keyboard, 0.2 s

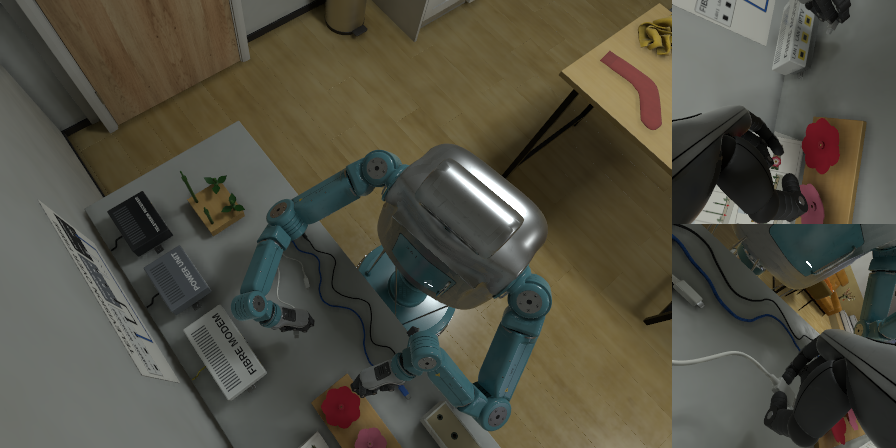R -33 1321 209, 6 96 -26, 100 -4 8, 6, tips 18 32 107, 18 60 109, 6 46 61. L 168 1230 40, 5 91 -42, 99 0 13, 16, tips 17 -25 106, 17 -69 107, 6 -44 74. Base. Camera 2182, 5 93 38, 100 -6 0

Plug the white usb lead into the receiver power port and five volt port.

R> d4 f2 s3 x6 middle 0 -1 1
